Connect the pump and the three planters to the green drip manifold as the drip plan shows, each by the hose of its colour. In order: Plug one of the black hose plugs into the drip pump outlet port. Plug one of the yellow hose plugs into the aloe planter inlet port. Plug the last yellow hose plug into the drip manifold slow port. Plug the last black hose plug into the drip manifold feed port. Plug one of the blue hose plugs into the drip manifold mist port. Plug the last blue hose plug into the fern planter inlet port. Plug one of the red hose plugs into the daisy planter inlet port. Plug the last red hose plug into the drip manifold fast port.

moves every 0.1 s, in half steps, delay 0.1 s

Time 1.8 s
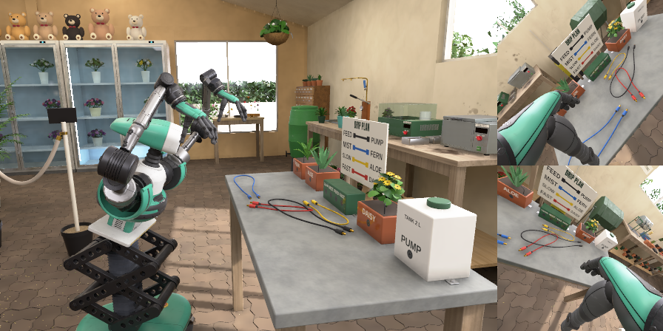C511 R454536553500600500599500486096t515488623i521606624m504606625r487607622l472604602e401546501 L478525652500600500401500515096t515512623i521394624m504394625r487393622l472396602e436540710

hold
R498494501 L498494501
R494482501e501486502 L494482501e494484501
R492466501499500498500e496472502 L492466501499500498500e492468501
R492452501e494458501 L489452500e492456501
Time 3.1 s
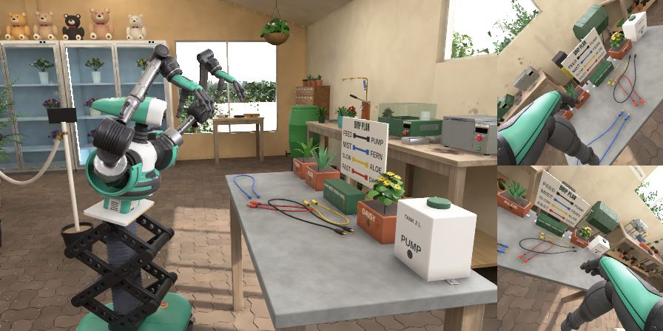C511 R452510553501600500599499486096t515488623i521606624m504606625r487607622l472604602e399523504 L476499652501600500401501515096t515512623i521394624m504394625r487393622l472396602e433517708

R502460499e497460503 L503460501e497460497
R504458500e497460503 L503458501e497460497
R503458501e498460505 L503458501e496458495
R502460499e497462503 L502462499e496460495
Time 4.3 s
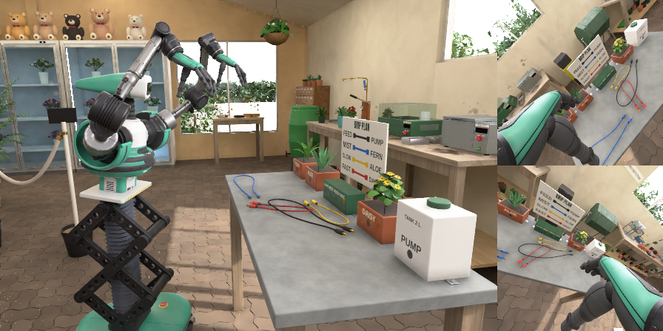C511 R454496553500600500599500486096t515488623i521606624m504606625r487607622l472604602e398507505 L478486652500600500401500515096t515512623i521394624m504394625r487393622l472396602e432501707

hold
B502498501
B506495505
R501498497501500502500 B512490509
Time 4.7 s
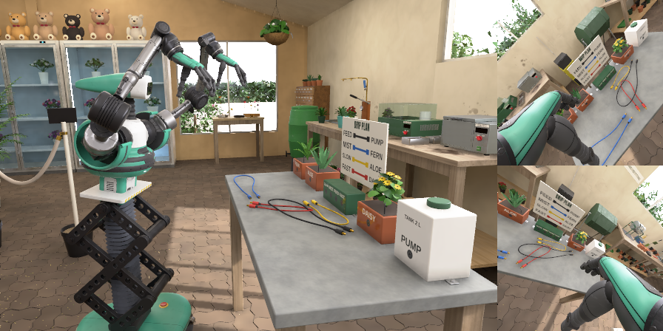C511 R454495553500600500599500487096t515488623i521606624m504606625r487607622l472604602e399507504 L478485652500600500401500515096t515512623i521394624m504394625r487393622l472396602e432501706

B519484514
R507502495 B525479518
B529476521
B533473524
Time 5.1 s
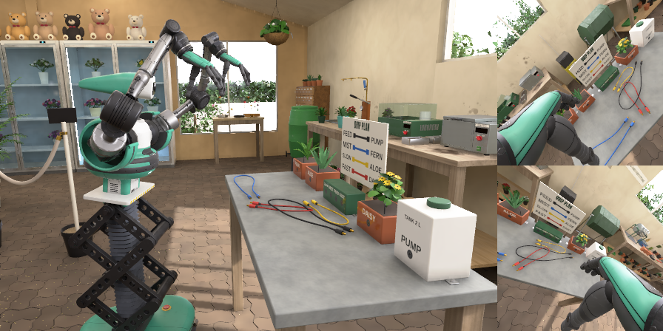C511 R466496548499600500600501491096t515488623i521606624m504606625r487607622l472604602e413507497 L485485648500600500401500510096t515512623i521394624m504394625r487393622l472396602e436501701

B537470527
B540467529
B541466530
L503500497 B542466530
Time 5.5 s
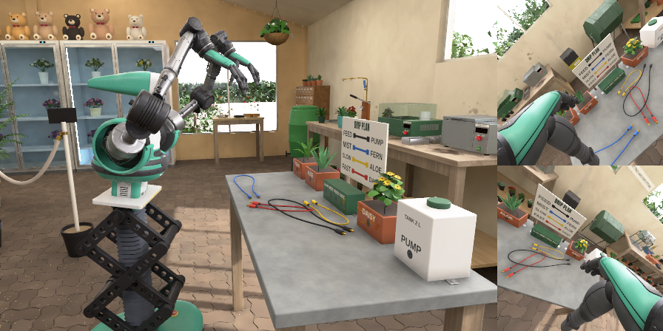C511 R489496541499600500600501501096t515488623i521606624m504606625r487607622l472604602e437507487 L498485643500600500400500501096t515512623i521394624m504394625r487393622l472396602e443501691

B542466530
B541467530
B539469528
B535471525
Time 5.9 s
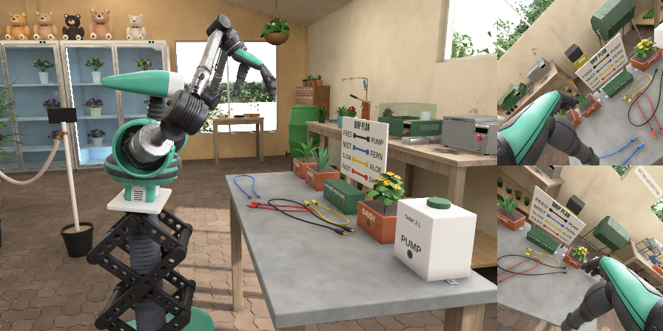C511 R507496537499600500600501508096t515488623i521606624m504606625r487607622l472604602e463507478 L509485639500600500400500494096t515512623i521394624m504394625r487393622l472396602e452501683

B531474522
B526478519
B521483515
B515487511
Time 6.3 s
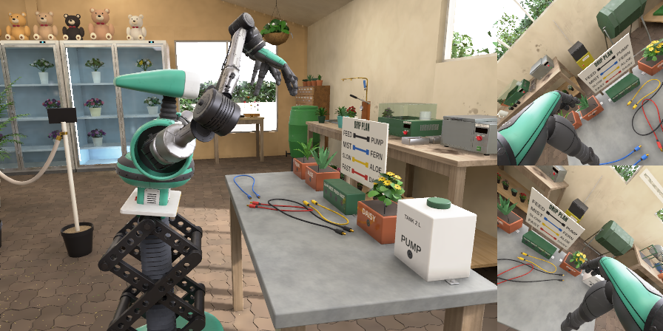C511 R522496534499600500599501514096t515488623i521606624m504606625r487607622l472604602e480507473 L518485636500600500401500488096t515512623i521394624m504394625r487393622l472396602e458501677

B509493507
hold
hold
hold
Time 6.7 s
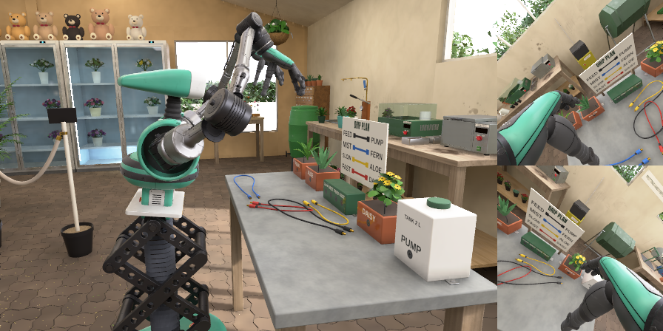C511 R524496535499600500599501515096t515488623i521606624m504606625r487607622l472604602e484507473 L519485637500600500401500487096t515512623i521394624m504394625r487393622l472396602e459501676

hold
hold
hold
hold
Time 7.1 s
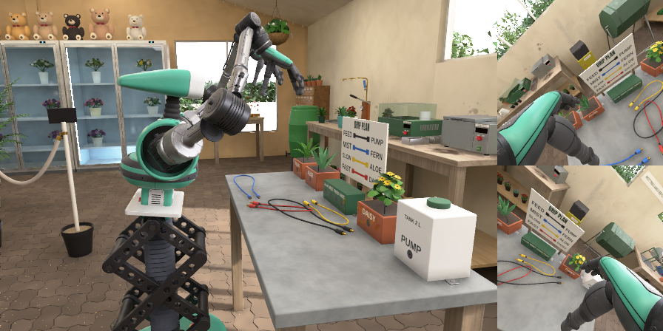C511 R524496535499600500599501515096t515488623i521606624m504606625r487607622l472604602e484507473 L519485636500600500401500487096t515512623i521394624m504394625r487393622l472396602e459501676

hold
hold
Ri499500500m500496500
Ri497500500m500476497r500484501l500495502
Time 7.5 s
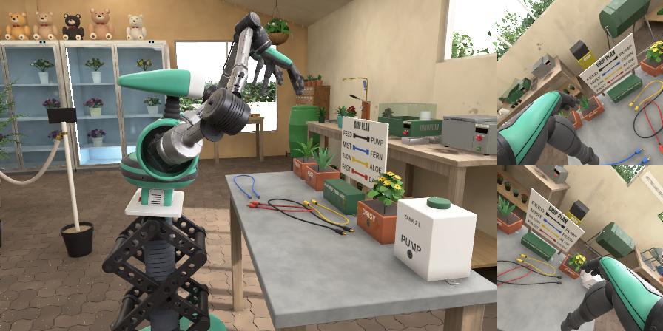C511 R524496535499600500599501515096t515488623i521606624m504605625r487607622l472604602e484507473 L519485637500600500401500487096t515512623i521394624m504394625r487393622l472396602e459501676

Ri496500500m501450480r500456492l502471507
Ri496500500m502447456r502439465l506443491
Ri497500500m502469458r503455448l507443463
Rm501490476l504470455
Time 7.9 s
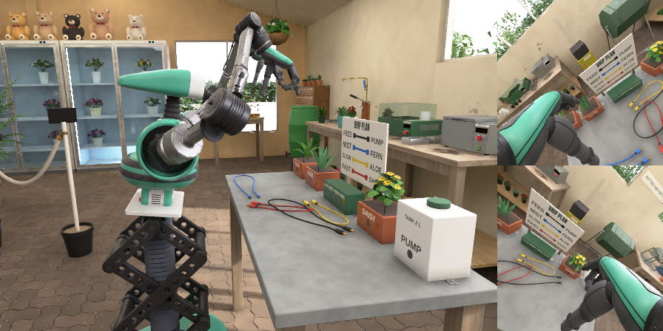C511 R524496535499600500599501515072t515488623i516605624m506545581r490540578l479539580e484507473 L519485637500600500401500487096t515512623i521394624m504394625r487393622l472396602e459501676

Rl500494469
Rm500499495l500502489
R500500500t500501501i500498501r500501496l501501496
R504514500503510501500t500507501i500493501e496500495
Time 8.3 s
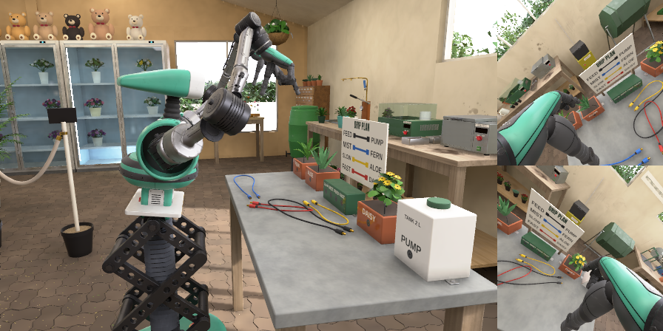C511 R524496535499600500599501514070t515488623i515603625m506544575r490540568l479539560e484507473 L519485637500600500401500487096t515512623i521394624m504394625r487393622l472396602e459501676

R511530500504522500500t500512501i500488501e487500486
R514544498505532502500t500514501i500487496e481498480
R516550497507536501500i500489491e479496481
R518554497507540501500i500489484e477494482
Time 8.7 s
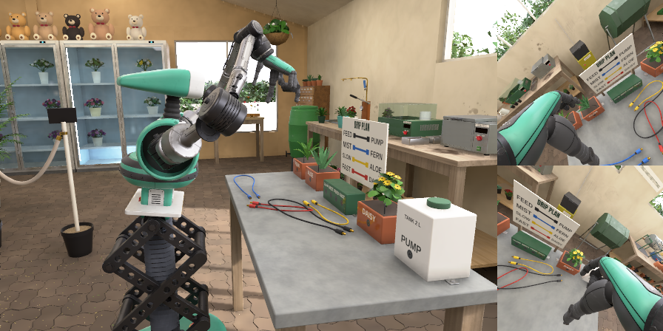C511 R527506535499600505600502491045t515504625i516584618m506544574r490540567l479539560e481507469 L519485637500600500401500487096t515512623i521394624m504394625r487393622l472396602e459501676

R519554498508540499500t500501497i501489487e479492487
R519554498508540499500t500505492i501490492e480490489
R519554498508538499500t500511484i501490498e489494494
R519554498508538499500t500510485i500494500e497500499
